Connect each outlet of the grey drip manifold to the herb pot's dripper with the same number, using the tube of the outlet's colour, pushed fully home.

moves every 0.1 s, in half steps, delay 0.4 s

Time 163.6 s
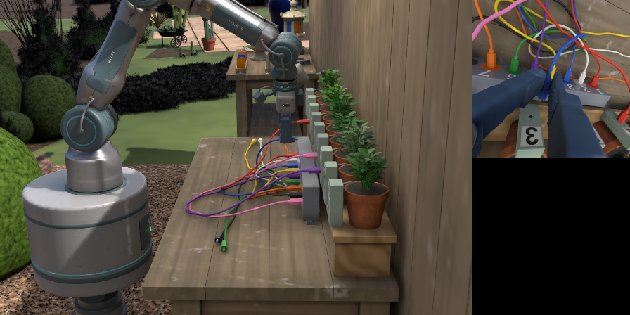C519 R529625640501597522506478597011e443520638

R519498500
R513498500
R511496499
R513498498
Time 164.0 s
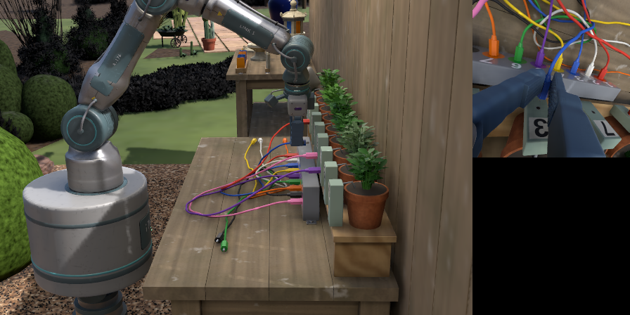C519 R536627639501597522506478597011e449524637

R518498497
R524500497501502498500
R528500497
R533500496
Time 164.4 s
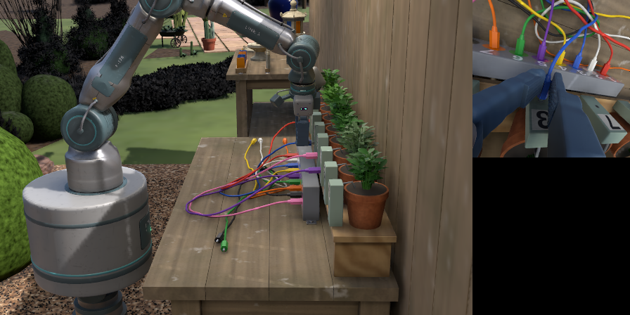C519 R539627638501597522506478597011e453526636

hold
R522500497
R511500497
R503500499
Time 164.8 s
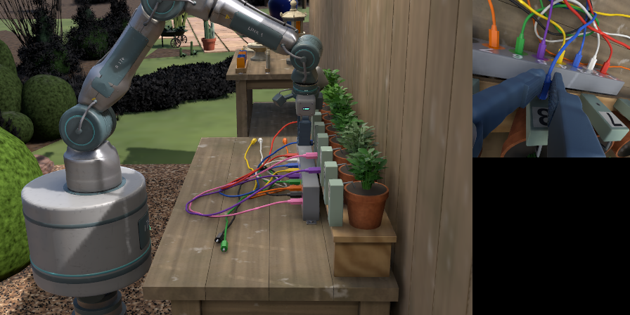C519 R540626639499597523507477597011e455528636

R496500499
R494500500
hold
R494498500
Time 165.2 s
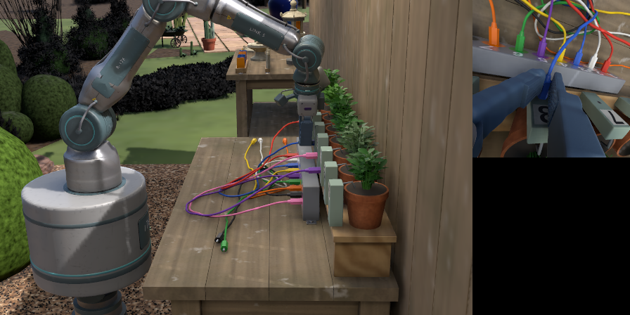C519 R541627638500597523507477597011e455528636

hold
hold
R496496501
hold
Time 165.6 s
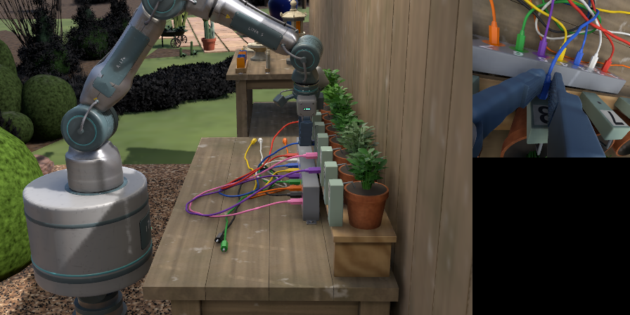C519 R541627638501597523506477597011e453526636

hold
hold
R496496501500500500511
R494496500
R492498499
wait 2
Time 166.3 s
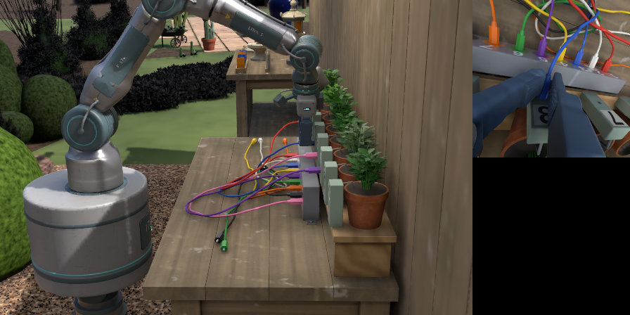C519 R541627638501597523506477597011e453526636

R497498497
R494496498
R487484500
R476470503
R460462514498496499500
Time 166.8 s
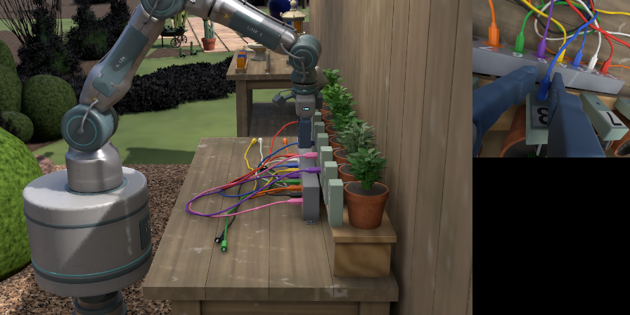C519 R541626639501597523506477597022e453526636

R442466529498490499500
R425474549498484499500
R414486562497480501500
R420494583497470501500
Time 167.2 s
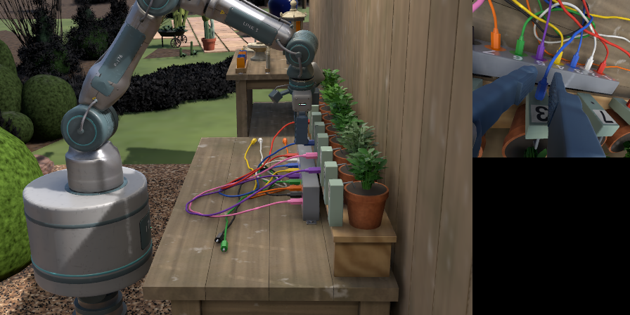C519 R536622639501597523505477597022e447523637

R434498600497462501500
R454502613496456501500
R475504620496450501500
R493508624496448499500
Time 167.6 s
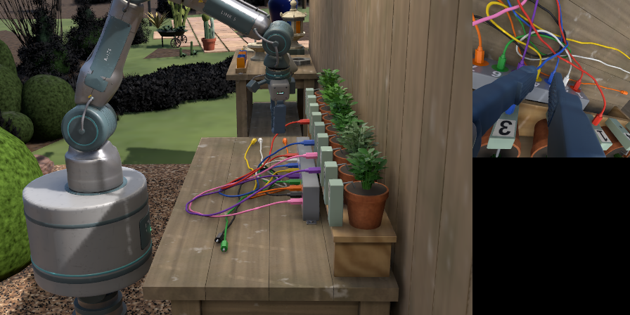C519 R521618650499598521493479598022e436517641

R501510625496448499500
R503508625496446499500
R503508625499446497500
R504510623499448496500
